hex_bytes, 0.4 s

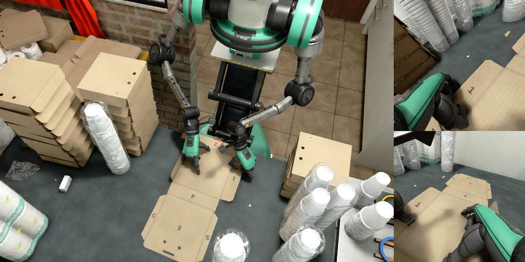R 7 1181 629, 40 90 -16, -36 -1 -93, 76, tips 17 -16 121, 15 106 124, 7 44 74, -10 40 66, -22 39 59. L 157 1193 578, -23 97 -7, -73 -13 67, 24, tips 16 -20 107, 16 -74 108, 6 -44 74, -10 -40 66, -22 -39 60. Base. Camera 1192, -1 83 55, 100 2 0

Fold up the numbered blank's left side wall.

8008008008008008005D980D80380780080080080080080080080080080080080081784F815800800800BF5800800800800800800800800800800800800800800800800800800
